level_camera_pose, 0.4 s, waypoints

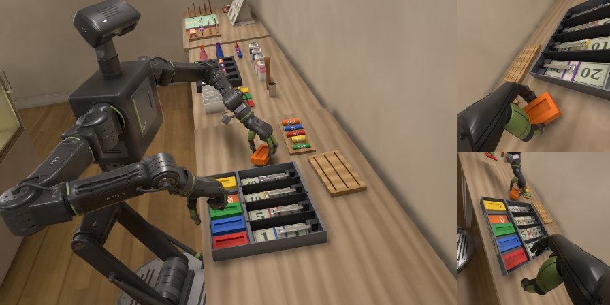R -135 665 780, 1 100 0, 73 0 68, 59, tips 15 10 124, 24 84 125, 7 84 126, -10 40 66, -21 39 59. L 27 799 1251, 0 100 -1, -89 0 45, 48, tips 15 -16 124, 24 -79 125, 7 -79 125, -10 -40 58, -21 -40 53. Base. Camera 847, -7 53 84, 99 12 0
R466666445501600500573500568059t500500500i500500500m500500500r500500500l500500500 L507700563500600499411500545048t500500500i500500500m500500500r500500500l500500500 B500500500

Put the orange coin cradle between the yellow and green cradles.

R466666445501600500573500568058 L502687555500600499418500558033t503458486i498523495m499522493r500498498l500499498
